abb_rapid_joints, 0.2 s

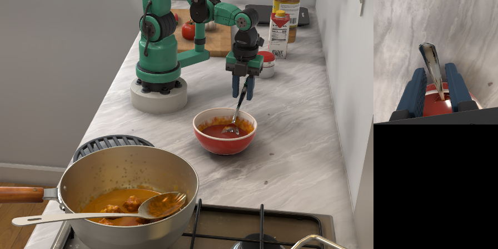R joints -17 -3 132 2 91 76, 225 76 992, -2 4 -100, 86 52 0, 22. Camera 1096 -773 1606, -68 54 -50, 61 79 1
MoveAbsJ [-17.0,-2.8,131.8,2.3,90.7,75.9], vmax, fine, tool0;
g_MoveTo 22.0;

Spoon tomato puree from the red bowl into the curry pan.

g_MoveTo 0.0;
